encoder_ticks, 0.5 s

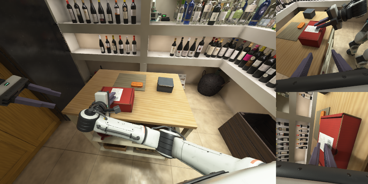R joints 40 -12 -62 84 -34 -98 -20, 580 29 112, 86 -29 -42, -40 14 -91, 14. L joints 67 49 -44 55 -68 99 -81, 552 302 173, 2 -77 -64, -100 -3 0, 70. Torso joints 387. Base. Head -14 42. Camera 151 -20 503, 72 -18 -67, -24 -97 0
2506,1915,1347,3000,1657,935,1825,14,2809,2605,1544,2675,1278,3179,1129,70,387,0,0,2048,1890,2526

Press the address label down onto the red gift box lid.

2521,1964,1385,3082,1724,960,1746,14,2810,2605,1544,2676,1278,3179,1130,70,387,0,0,2048,1890,2526
